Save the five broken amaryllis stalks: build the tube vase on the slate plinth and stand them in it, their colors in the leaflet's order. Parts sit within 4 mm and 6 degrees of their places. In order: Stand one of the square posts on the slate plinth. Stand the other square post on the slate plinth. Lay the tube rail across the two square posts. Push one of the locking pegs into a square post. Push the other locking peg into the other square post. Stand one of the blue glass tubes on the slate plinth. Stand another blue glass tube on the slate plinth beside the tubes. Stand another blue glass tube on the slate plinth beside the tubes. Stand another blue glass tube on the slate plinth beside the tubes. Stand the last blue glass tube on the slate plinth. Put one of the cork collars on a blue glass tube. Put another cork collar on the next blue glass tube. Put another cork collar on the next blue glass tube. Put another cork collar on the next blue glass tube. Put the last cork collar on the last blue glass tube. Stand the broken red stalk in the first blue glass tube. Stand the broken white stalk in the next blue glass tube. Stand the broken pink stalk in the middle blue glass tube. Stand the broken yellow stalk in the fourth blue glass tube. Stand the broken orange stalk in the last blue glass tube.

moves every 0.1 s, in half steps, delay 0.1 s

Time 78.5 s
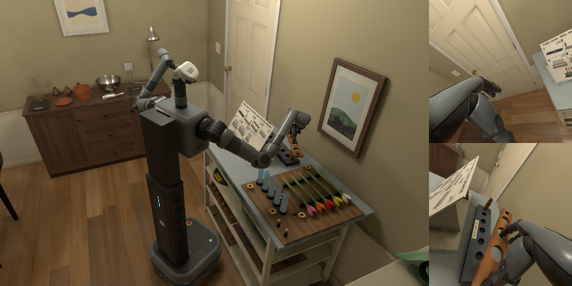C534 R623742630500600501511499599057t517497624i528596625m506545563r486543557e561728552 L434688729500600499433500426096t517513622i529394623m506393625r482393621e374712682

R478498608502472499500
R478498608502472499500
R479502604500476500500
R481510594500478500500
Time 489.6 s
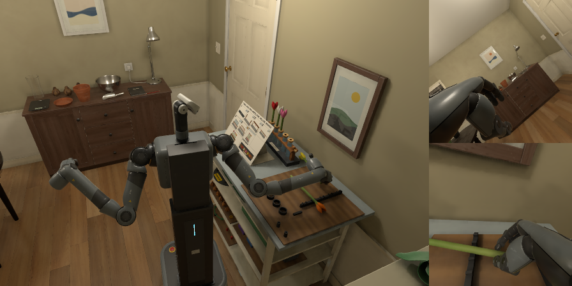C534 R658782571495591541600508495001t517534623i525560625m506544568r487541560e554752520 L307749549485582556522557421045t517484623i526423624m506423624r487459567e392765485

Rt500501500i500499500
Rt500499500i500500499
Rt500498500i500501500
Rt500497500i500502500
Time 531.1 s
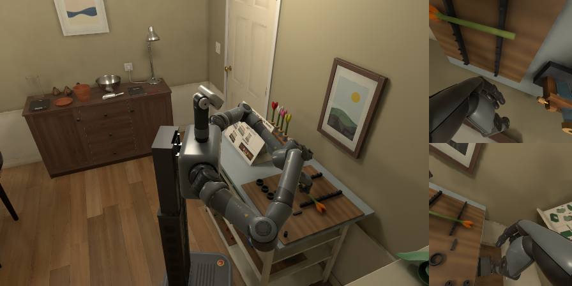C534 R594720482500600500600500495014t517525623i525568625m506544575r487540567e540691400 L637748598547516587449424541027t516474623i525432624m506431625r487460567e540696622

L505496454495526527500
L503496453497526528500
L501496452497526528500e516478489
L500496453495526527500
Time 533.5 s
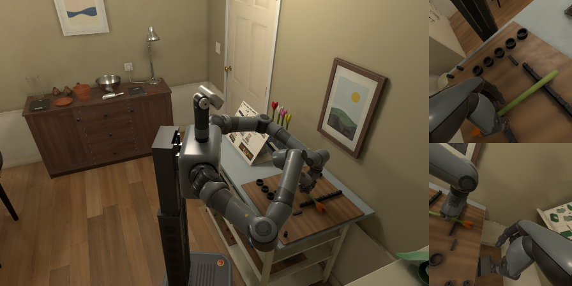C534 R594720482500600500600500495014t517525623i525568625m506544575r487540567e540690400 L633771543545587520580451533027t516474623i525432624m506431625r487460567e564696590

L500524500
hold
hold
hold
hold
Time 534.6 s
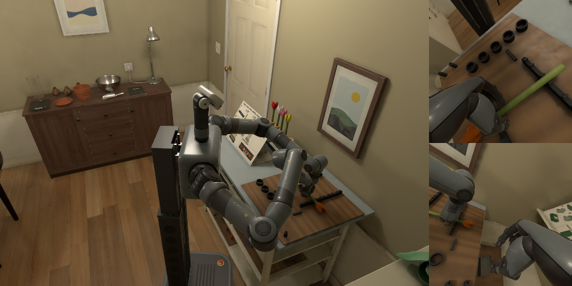C534 R594720482500600500600500495014t517525623i525568625m506544575r487540567e540690400 L633779542546587520580450533027t516474623i525432624m506431625r487460567e564702588

L498518499
L500504500
hold
L500500500
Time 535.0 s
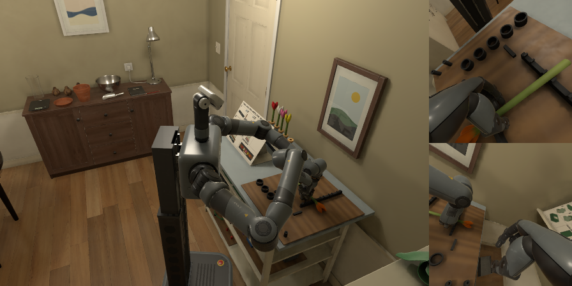C534 R594720482500600500600500495014t517525623i525568625m506544575r487540567e540690400 L633784542546586520580449533027t516474623i525432624m506431625r487460567e564704587

Lt501498500i500501500m500503500
Lt501496500i500504500m500505500
L499500502m500505500
Lt500497500i500504500m500505500
Lt500497500i500504500m500505500
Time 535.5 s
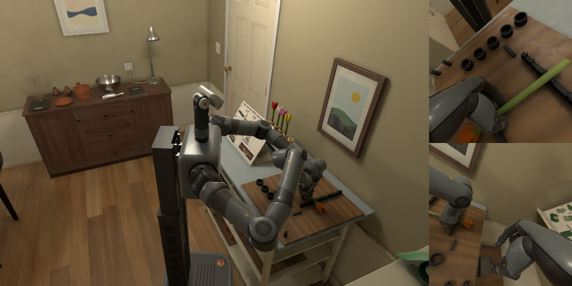C534 R594720482500600500600500495014t517525623i525568625m506544575r487540567e540690400 L633784542546586520580449533019t517471623i525435624m506436625r487460567e564704587

Lm500505500
Lt500497501i500504501m500505500
Lt500497501i500504501m500504500
Lt500501500i500505500m500500499
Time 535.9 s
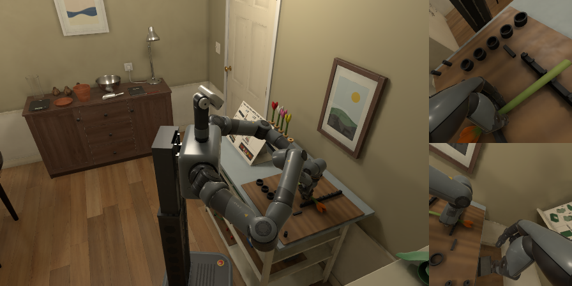C534 R594720482500600500600500495014t517525623i525568625m506544575r487540567e540690400 L633784542546586520580449533013t517469624i525439625m506441625r487460567e564704587

Lt500495498i500502498m500503498
Lt501489496i500504498m500506497r500500497
Lt501484495i500505498m500508497
Li500506498r500500497
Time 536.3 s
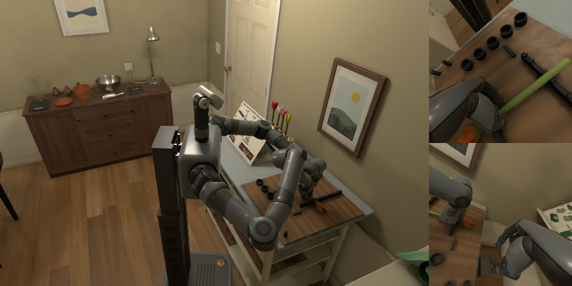C534 R594720482500600500600500495014t517525623i525568625m506544575r487540567e540690400 L633784542546586520580449533010t517467623i525441624m506441624r487460565e564704587

Lm500509497r500500497
Li499507498r500500497
Lt502487496r500500497
Lm500508496r500500497
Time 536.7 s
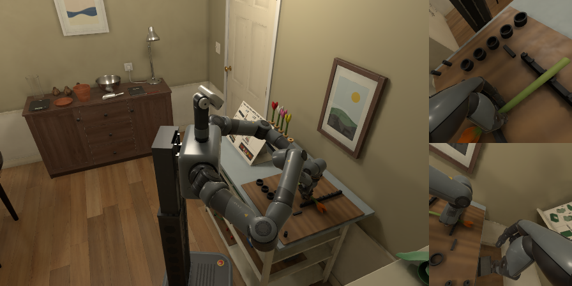C534 R594720482500600500600500495014t517525623i525568625m506544575r487540567e540690400 L633784542546586520580449533008t517466623i525441624m506442625r487460561e564704587

L501496498
L501484498r500499497
L500470500
L499464502
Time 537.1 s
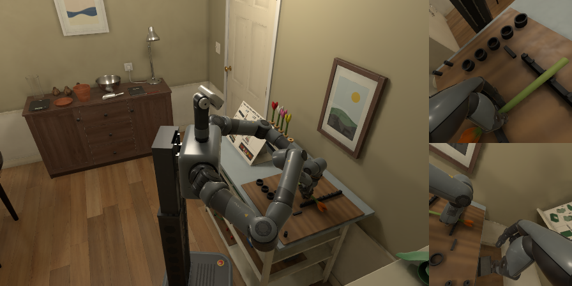C534 R594720482500600500600500495014t517525623i525568625m506544575r487540567e540690400 L633782542546586520580449533008t517466623i525442625m506442624r487459558e564703587

L498468499r500499499
L498482499
L500494500
hold
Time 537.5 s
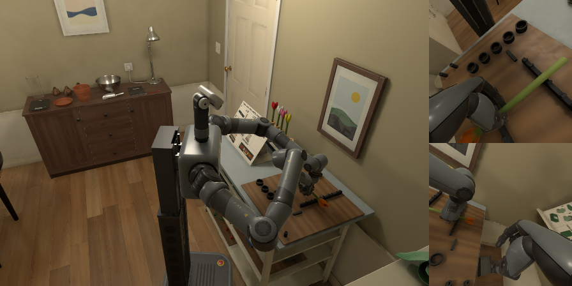C534 R594720482500600500600500495014t517525623i525568625m506544575r487540567e540690400 L633777542547586520580449533008t517466623i525442625m506442624r487458557e564701589

hold
hold
L499476502
L498450503500498500500e502470513
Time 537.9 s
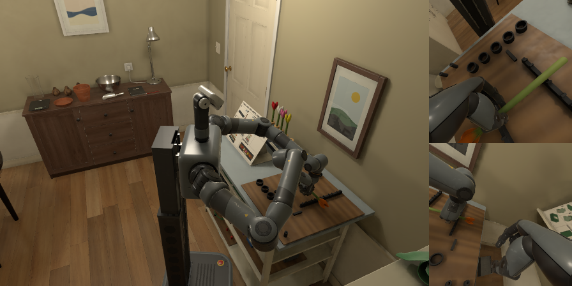C534 R594720482500600500600500495014t517525623i525568625m506544575r487540567e540690400 L633776542546586520580450533008t517466623i525442625m506442624r487458557e564701589

L497434512501494494500
L494434529501488487500
L493442545500482481500
L492454556498476476500
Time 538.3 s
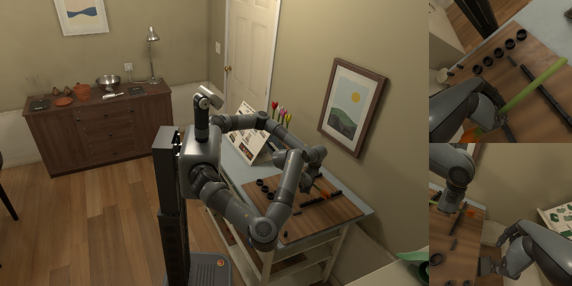C534 R594720482500600500600500495014t517525623i525568625m506544575r487540567e540691400 L632762547551583524574444537008t517466623i525442625m506442624r487458557e563694595

L491464558499474471500
L491466553499474471500
L493466550500476474500
L494466548501476472500
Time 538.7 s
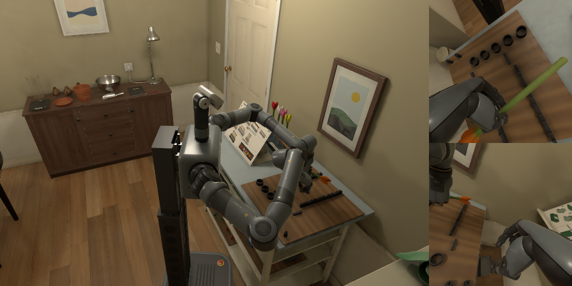C534 R594720483500600500600500495014t517525623i525568625m506544575r487540567e540691400 L631754559561571534552431550008t517466623i525442625m506442624r487458557e554689610

L493468545501474472500
L493468545499474471500
L493470545499476471500
L493472545501476472500
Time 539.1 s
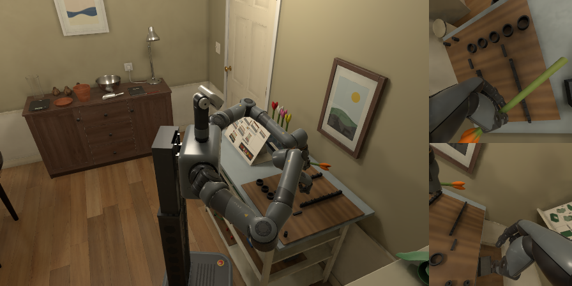C534 R594720482500600500600500495014t517525623i525568625m506544575r487540567e540690400 L630746570568557546526423558008t517466623i525442625m506442624r487458557e545686619

L495472544501474472500
L497472543501474472500
L496472542501474472500
L496472542501474472500
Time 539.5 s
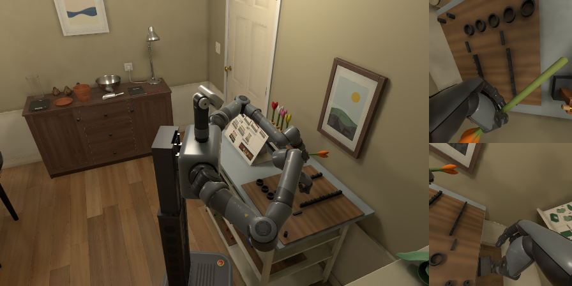C534 R594720482500600500600500495014t517525623i525568625m506544575r487540567e540690400 L629740580568543560498420560008t517466623i525442625m506442624r487458557e537684625

L496474542501476472500
L497472543500476469500
L497472543500474469500
L496474542501474472500e483492508
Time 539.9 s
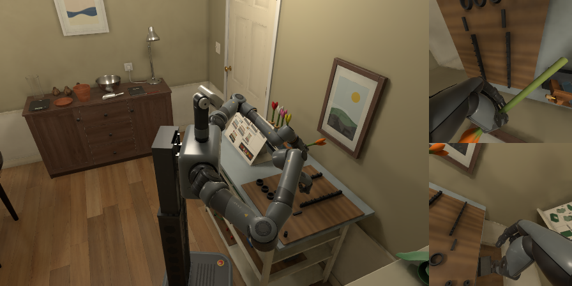C534 R594720482500600500600500495014t517525623i525568625m506544575r487540567e540690400 L628733589563529572470424557008t517466623i525442625m506442624r487458557e531683628

L497474540501474472500
L498472541501474472500
L499472539501476472500
L500472542501476472500
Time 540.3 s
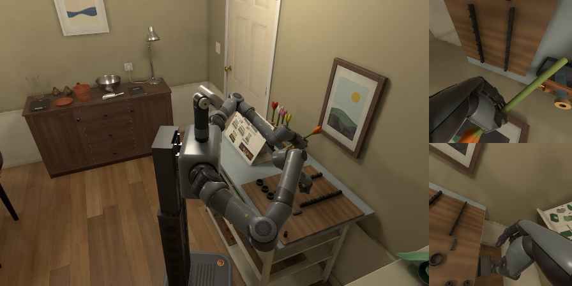C534 R594720482500600500600500495014t517525623i525568625m506544575r487540567e540690400 L627727599553517583444433549008t517466623i525442625m506443624r487458557e528682630

L499470544502474471500
L499470544502474471500
L499470544501474472500
L500468547501474472500
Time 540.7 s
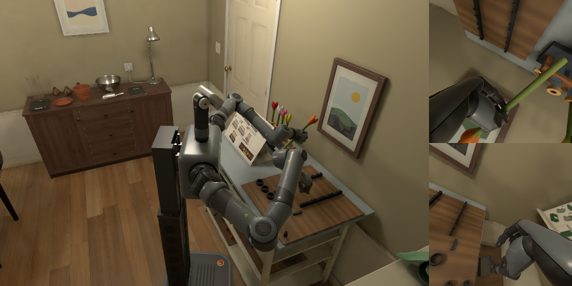C534 R594720482500600500600500495014t517525623i525568625m506544575r487540567e540690400 L626720609538507592423447536008t517466623i525441625m506443624r487458557e527683631

L499468548501474472500
L499466548501474472500
L498464550502474471500
L498464553502474471500
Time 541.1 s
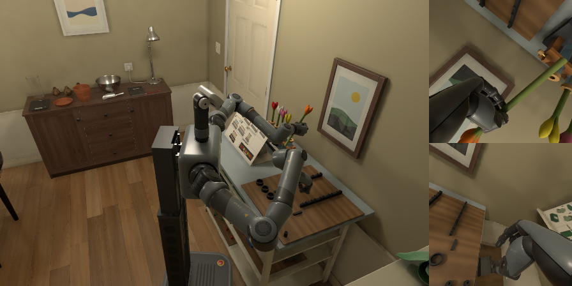C534 R594720482500600500600500495014t517525623i525568625m506544575r487540567e540690400 L626713619520501598408465519008t517466623i525441625m506443624r487458557e527684631

L499464556501474472500
L498462557501476472500
L497466555501478472500e500494500
L498476550500480477500e504496498
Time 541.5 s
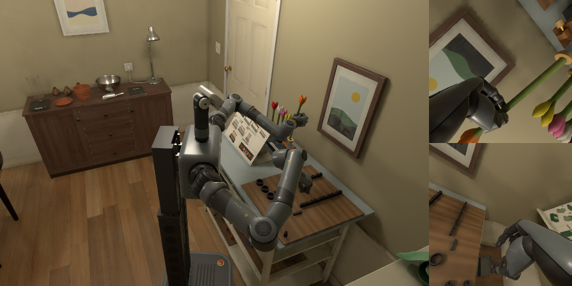C534 R594720482500600500600500495014t517525623i525568625m506544575r487540567e540690400 L624705632501498600401486501008t517466623i525441625m506443624r487458557e527684631

L499502532499486486500
L501526514500494493500t501486495i500505498m500507497r500499500
L501524503501498498500
hold
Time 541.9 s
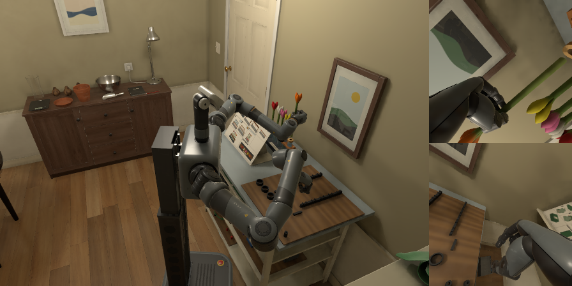C534 R594720482500600500600500495014t517525623i525568625m506544575r487540567e540691400 L624706638492499600400495492008t517466623i525441625m506442624r486457557e528685630

hold
hold
hold
hold
hold
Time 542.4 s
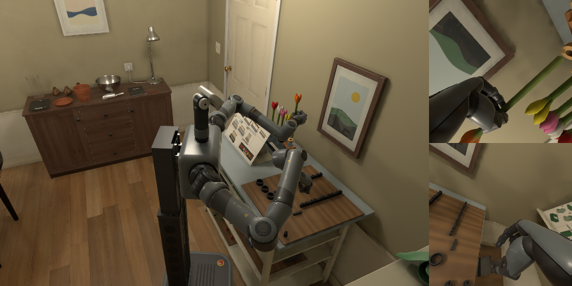C534 R594720482500600500600500495014t517525623i525568625m506544575r487540567e540691400 L624707638492498600400495492008t517466623i525441625m506442625r486457557e528686630

L500506500501500503500
L498512499500500504500
L499516497500500504500
L499514497501500503500
L500512500501500503500
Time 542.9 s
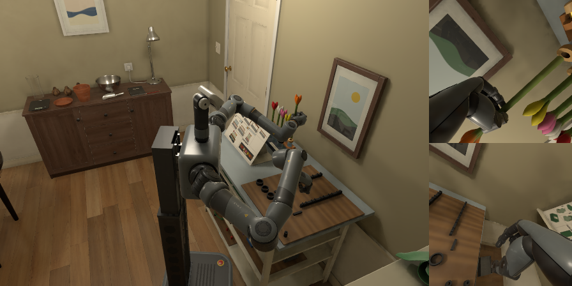C534 R594720482500600500600500495014t517525623i525568625m506544575r487540567e540691400 L624709637492498600401493492008t517466623i525441625m506442625r486457557e528686630

L501510503
L502510504
L502508504t500487496i500507498
L501508503
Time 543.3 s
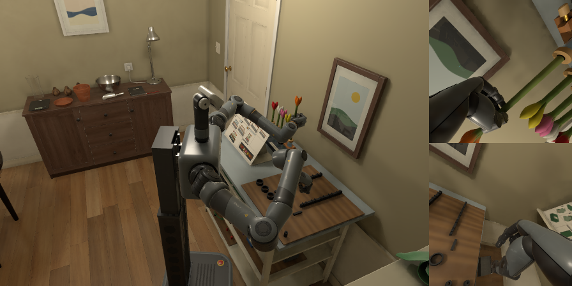C534 R594720482500600500600500495014t517525623i525568625m506544575r487540567e540691400 L624711638492498600401491492008t517466623i525441625m506442625r486457557e529687630

L498508499
L498506499
L499506497
hold
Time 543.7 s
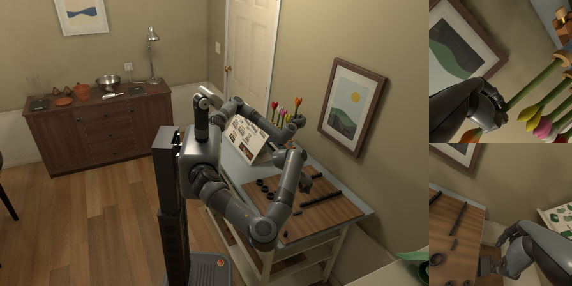C534 R594720482500600500600500495014t517525623i525568625m506544575r487540567e540691400 L624713638492498600401491492008t517466623i525441625m506442625r486457557e529688630

hold
hold
L500516500
L500536500
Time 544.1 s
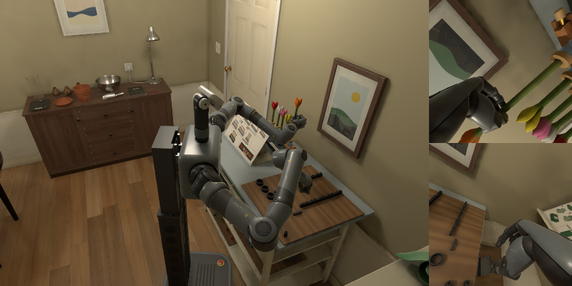C534 R594720482500600500600500495014t517525623i525568625m506544575r487540567e540691400 L624714638492498600401491492008t517466623i525441625m506442625r486457557e529688630

L499552497
L499556497
L500548500
L500534500
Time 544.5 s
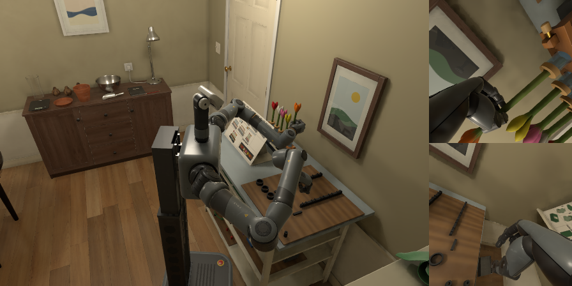C534 R594720482500600500600500495014t517525623i525568625m506544575r487540567e540691400 L624723638492498600401491492008t517466623i525441625m506442625r486457557e530693629

L498518499
L498506499
hold
hold
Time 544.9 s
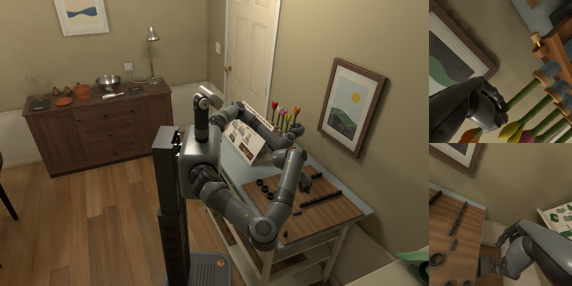C534 R594720482500600500600500495014t517525623i525568625m506544575r487540567e540691400 L624728637492498600401491492008t517466623i525441625m506442625r486457557e531695628

hold
L497520501499500497500e504502498
L497544501
L499558502499500497500
L499562502
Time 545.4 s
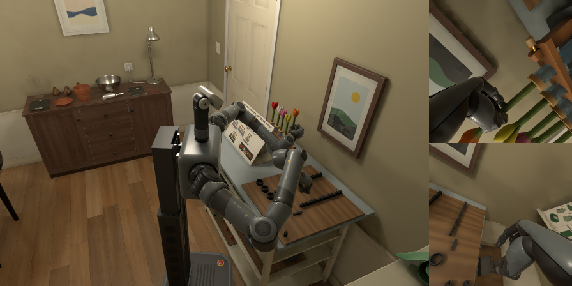C534 R594720482500600500600500495014t517525623i525568625m506544575r487540567e540691400 L624733638492498600401493492008t517466623i525441625m506442625r486457557e532697628

L499556502
L498544499
L498534499
L498526499
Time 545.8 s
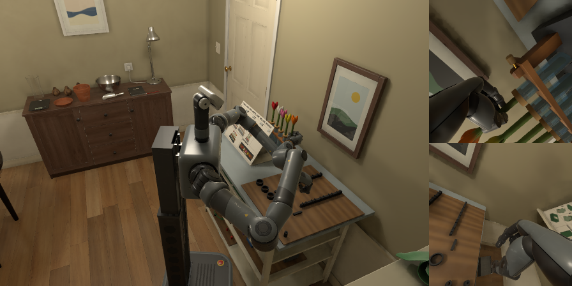C534 R594720483500600500600500495014t517525623i525568625m506544575r487540567e540691400 L624745638492498600401493492008t517466623i525441625m506442625r486457557e533703626

L500514500
L500504500
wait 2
Lt500493498i500503499m500504498
Lt499500500i500501500m500501500
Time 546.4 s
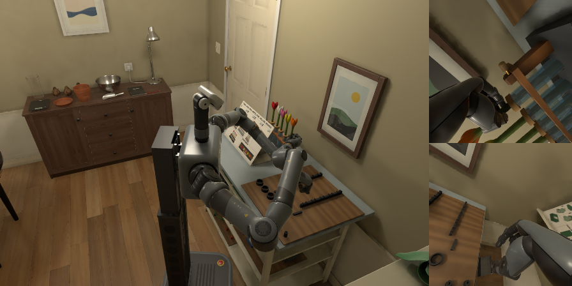C534 R594720482500600500600500495014t517525623i525568625m506544575r487540567e540691400 L624748638492498600401493492008t517466623i525441625m506442625r486457557e533705625

Lt500501500i500499500m500499500
L499500502t500501500i500498500m500498500
Lt500502500i500497500m500497500
Lt500502500i500497500m500497500
Lt500507500i501493500m500492500r500501504
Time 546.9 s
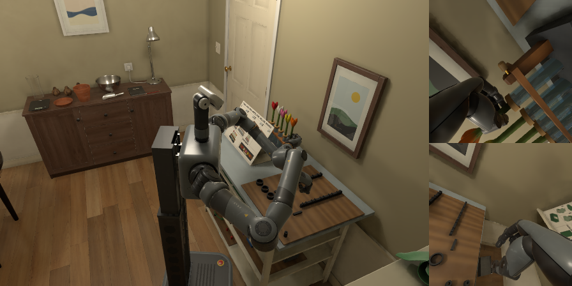C534 R594720482500600500600500495014t517525623i525568625m506544575r487540567e540691400 L624748638492498600401493492014t517469623i525438625m506439625r486457557e533705625

Lt500505500r500501505
L501500498r500501505
Lr500501505
Lr500501504
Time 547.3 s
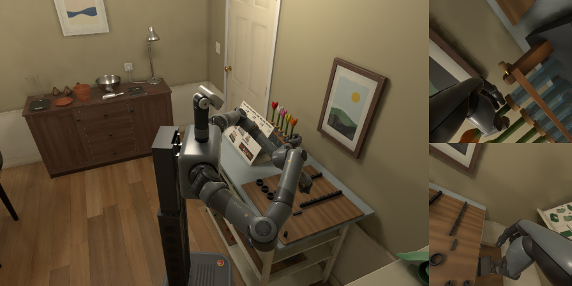C534 R594720482500600500600500495014t517525623i525568625m506544575r487540567e540691400 L624748638492498600401493492026t516474623i525432625m506432625r487458562e533705625

Lr500501504
L500500488
L502500466
L504500451
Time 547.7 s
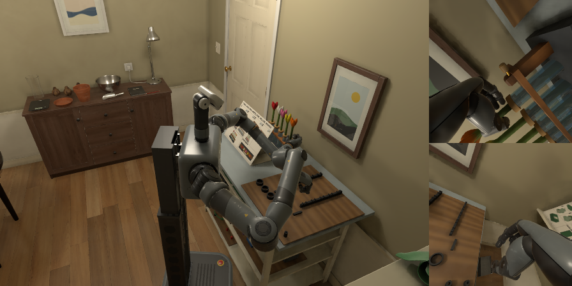C534 R594720483500600500600500495014t517525623i525568625m506544575r487540567e540691400 L624748636492498600401493492026t516474623i525432625m506432625r487459566e534705625

L504500451e518504485
L503498464e517502487
hold
L499500497
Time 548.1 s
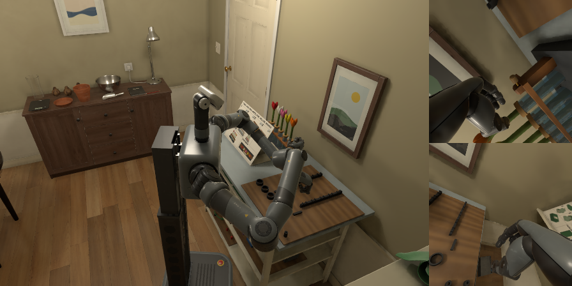C534 R594720482500600500600500495014t517525623i525568625m506544575r487540567e540690400 L625748627492498600401493492026t516474623i525432625m506432625r487459566e537707622

L498500503
hold
L499498497
L501492479
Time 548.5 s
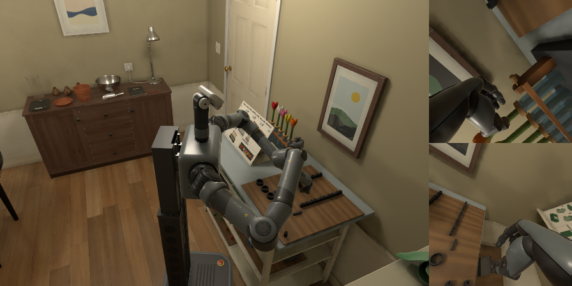C534 R594720483500600500600500495014t517525623i525568625m506544575r487540567e540691400 L624748628492498600401493492026t516474623i525432625m506432625r487459566e537707622

L503484460
L505478442
L505474435
L506478445
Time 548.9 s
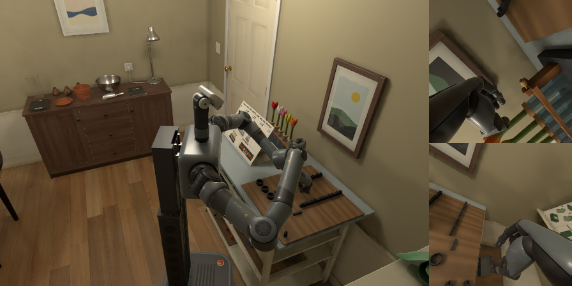C534 R594720483500600500600500495014t517525623i525568625m506544575r487540567e540691400 L625745618492499600401493492026t516474623i525432625m506432625r487459566e540708619

L504484463
L500492481
hold
hold
